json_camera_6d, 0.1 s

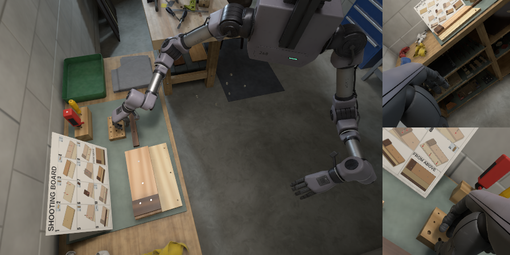R -368 -8 1153, -2 49 87, -97 21 -14, 15, tips 16 32 125, 22 62 125, 5 61 125, -11 40 66, -27 38 60. L 509 258 958, -3 49 87, 97 -20 14, 88, tips 15 5 124, 25 -98 126, 5 -98 125, -15 -99 122, -38 -94 107. Base. Camera 1109, 2 -49 -87
{"right": {"position": [-0.368, -0.008, 1.153], "rotation": [0.249, 0.844, -0.474, -0.968, 0.208, -0.139], "gripper": 0.015, "thumb": [0.016, 0.032, 0.125], "index": [0.022, 0.062, 0.125], "middle": [0.005, 0.061, 0.125], "ring": [-0.011, 0.040, 0.066], "little": [-0.027, 0.038, 0.060]}, "left": {"position": [0.509, 0.258, 0.958], "rotation": [-0.245, -0.847, 0.472, 0.969, -0.200, 0.143], "gripper": 0.088, "thumb": [0.015, 0.005, 0.124], "index": [0.025, -0.098, 0.126], "middle": [0.005, -0.098, 0.125], "ring": [-0.015, -0.099, 0.122], "little": [-0.038, -0.094, 0.107]}, "base": [0.000, 0.000, 0.000]}

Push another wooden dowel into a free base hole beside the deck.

{"right": {"position": [-0.407, -0.027, 1.160], "rotation": [0.248, 0.845, -0.474, -0.968, 0.205, -0.142], "gripper": 0.015, "thumb": [0.016, 0.031, 0.124], "index": [0.022, 0.062, 0.125], "middle": [0.005, 0.061, 0.125], "ring": [-0.012, 0.041, 0.066], "little": [-0.027, 0.037, 0.059]}, "left": {"position": [0.509, 0.258, 0.958], "rotation": [-0.245, -0.847, 0.472, 0.969, -0.201, 0.143], "gripper": 0.088, "thumb": [0.015, 0.004, 0.125], "index": [0.025, -0.098, 0.126], "middle": [0.005, -0.098, 0.126], "ring": [-0.015, -0.099, 0.122], "little": [-0.039, -0.096, 0.106]}, "base": [0.000, 0.000, 0.000]}
